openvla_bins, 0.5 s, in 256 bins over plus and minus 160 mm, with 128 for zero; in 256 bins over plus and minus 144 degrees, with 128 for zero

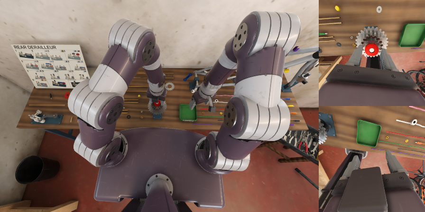R 214 -10 757, -1 42 91, 94 -30 14, 79. L -13 -25 800, 0 41 91, 97 22 -10, 52. Base. Camera 1663, 0 -41 -91

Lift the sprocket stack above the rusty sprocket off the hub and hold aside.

128 128 128 128 128 128 214 128 130 134 128 128 128 73 128 128 128
